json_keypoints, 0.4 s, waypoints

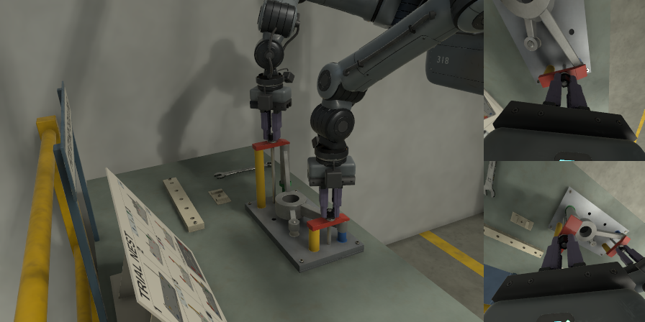R 492 -217 225, 0 0 -100, -67 75 0, 16. L 468 16 112, 0 0 -100, -90 43 0, 16. Camera 919 677 587, -32 -86 -40, -92 38 -6
{"right": {"points": [492.2, -217.0, 344.7, 504.3, -230.5, 224.7, 480.3, -203.5, 224.7]}, "left": {"points": [467.6, 16.3, 231.8, 451.2, 24.2, 111.8, 483.8, 8.8, 111.8]}}

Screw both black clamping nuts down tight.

{"right": {"points": [492.3, -216.9, 344.7, 491.3, -227.0, 224.7, 493.3, -207.0, 224.7]}, "left": {"points": [466.7, 16.0, 232.2, 463.8, 25.8, 112.2, 469.8, 6.6, 112.2]}}
